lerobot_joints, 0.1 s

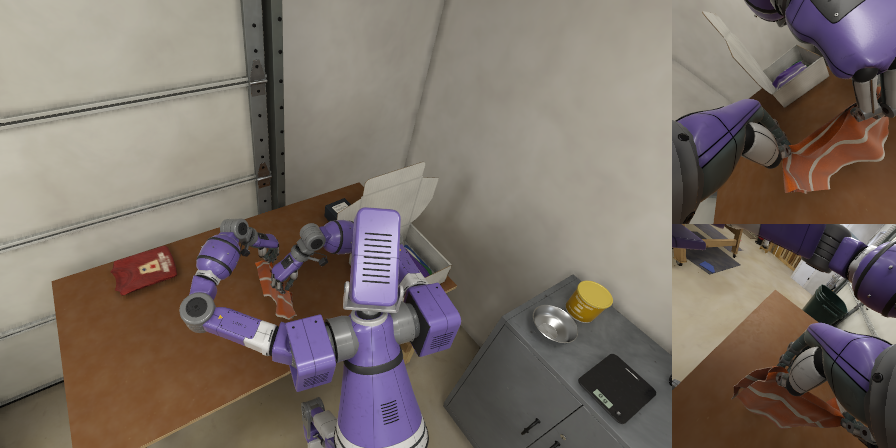R joints 115 6 -71 100 94 -72 -7, 358 178 257, 0 0 -100, -20 98 0, 0, tips 16 43 122, 22 58 125, 4 57 124, -13 53 122. L joints 124 61 -83 96 120 -75 -44, 497 207 257, 0 0 -100, -19 98 0, 0, tips 16 -49 121, 19 -58 125, 4 -51 123, -13 -51 121. Torso joints 407. Base. Camera -445 360 1390, 66 -28 -70, -32 -94 8
{"right_j1.pos": 114.6, "right_j2.pos": 5.7, "right_j3.pos": -71.1, "right_j4.pos": 100.3, "right_j5.pos": 94.4, "right_j6.pos": -72.1, "right_j7.pos": -7.4, "right_grip.pos": 0, "right_thumb_x.pos": 16.2, "right_thumb_y.pos": 43.4, "right_thumb_z.pos": 121.5, "right_index_x.pos": 22.0, "right_index_y.pos": 57.8, "right_index_z.pos": 125.0, "right_middle_x.pos": 3.7, "right_middle_y.pos": 56.5, "right_middle_z.pos": 124.3, "right_ring_x.pos": -12.7, "right_ring_y.pos": 53.3, "right_ring_z.pos": 122.0, "left_j1.pos": 124.0, "left_j2.pos": 60.9, "left_j3.pos": -82.9, "left_j4.pos": 95.8, "left_j5.pos": 119.5, "left_j6.pos": -74.9, "left_j7.pos": -43.9, "left_grip.pos": 0, "left_thumb_x.pos": 16.3, "left_thumb_y.pos": -48.5, "left_thumb_z.pos": 120.8, "left_index_x.pos": 19.0, "left_index_y.pos": -58.1, "left_index_z.pos": 125.2, "left_middle_x.pos": 4.4, "left_middle_y.pos": -50.8, "left_middle_z.pos": 122.6, "left_ring_x.pos": -12.9, "left_ring_y.pos": -51.1, "left_ring_z.pos": 121.5, "t1.pos": 407.0, "forward.pos": 0.0, "left.pos": 0.0, "turn_left.pos": 0.0}

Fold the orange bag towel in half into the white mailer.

{"right_j1.pos": 114.7, "right_j2.pos": 5.4, "right_j3.pos": -71.2, "right_j4.pos": 100.0, "right_j5.pos": 94.4, "right_j6.pos": -72.1, "right_j7.pos": -7.4, "right_grip.pos": 0, "right_thumb_x.pos": 17.3, "right_thumb_y.pos": 57.5, "right_thumb_z.pos": 115.4, "right_index_x.pos": 20.6, "right_index_y.pos": 45.1, "right_index_z.pos": 120.1, "right_middle_x.pos": 4.1, "right_middle_y.pos": 52.0, "right_middle_z.pos": 122.2, "right_ring_x.pos": -12.7, "right_ring_y.pos": 53.1, "right_ring_z.pos": 122.0, "left_j1.pos": 123.9, "left_j2.pos": 61.0, "left_j3.pos": -82.9, "left_j4.pos": 95.7, "left_j5.pos": 119.7, "left_j6.pos": -74.9, "left_j7.pos": -44.2, "left_grip.pos": 0, "left_thumb_x.pos": 19.8, "left_thumb_y.pos": -76.3, "left_thumb_z.pos": 103.7, "left_index_x.pos": 19.9, "left_index_y.pos": -35.0, "left_index_z.pos": 114.8, "left_middle_x.pos": 5.1, "left_middle_y.pos": -45.5, "left_middle_z.pos": 119.7, "left_ring_x.pos": -12.9, "left_ring_y.pos": -51.5, "left_ring_z.pos": 121.5, "t1.pos": 407.1, "forward.pos": -5.8, "left.pos": -33.1, "turn_left.pos": -0.1}
